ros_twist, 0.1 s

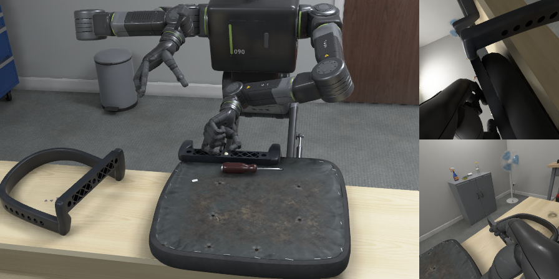R 506 -188 1002, 64 38 -67, 55 -83 5, 96, tips 15 -12 123, 21 106 124, 4 106 125, -13 107 122, -28 104 102. L 517 -23 813, 83 47 -30, -49 87 0, 16, tips 17 -25 106, 17 -69 107, 7 -43 72, -10 -41 63, -21 -39 58. Camera 1729 203 1572, -84 -19 -50, -19 98 -4

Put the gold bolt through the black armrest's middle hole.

right_twist: {linear: {x: 0.000, y: 0.000, z: 0.000}, angular: {x: 0.00, y: 0.00, z: 0.00}}
right_gripper: {position: 0.096}
right_thumb: {thumb_x: 0.000, thumb_y: 0.000, thumb_z: 0.000}
right_index: {index_x: 0.000, index_y: 0.000, index_z: 0.000}
right_middle: {middle_x: 0.000, middle_y: 0.000, middle_z: 0.000}
right_ring: {ring_x: 0.000, ring_y: 0.000, ring_z: 0.000}
right_little: {little_x: 0.000, little_y: 0.000, little_z: 0.000}
left_twist: {linear: {x: 0.000, y: 0.000, z: 0.045}, angular: {x: 0.00, y: 0.00, z: 0.00}}
left_gripper: {position: 0.015}
left_thumb: {thumb_x: -0.006, thumb_y: -0.031, thumb_z: -0.003}
left_index: {index_x: -0.002, index_y: 0.013, index_z: -0.001}
left_middle: {middle_x: 0.000, middle_y: 0.001, middle_z: -0.010}
left_ring: {ring_x: 0.000, ring_y: 0.000, ring_z: 0.000}
left_little: {little_x: 0.000, little_y: 0.000, little_z: 0.000}
